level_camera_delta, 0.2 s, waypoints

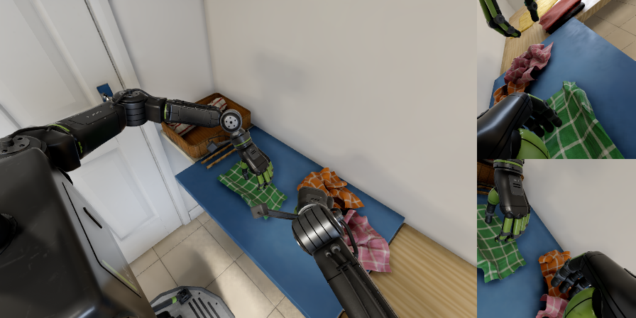R 136 533 310, 4 99 14, 30 -15 94, 41, tips 15 19 124, 21 75 125, 4 75 125, -13 75 121, -28 78 109. L 22 627 496, 0 100 -1, -72 0 69, 46, tips 15 -16 124, 21 -77 126, 4 -78 126, -13 -78 122, -28 -80 109. Base. Camera 669, -3 72 69, 100 4 0

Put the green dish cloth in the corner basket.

R500500500500500500501t500500500i500500500m500500499l500499500 L501515498500501500501t500500500r500500500l500500500 B500500500
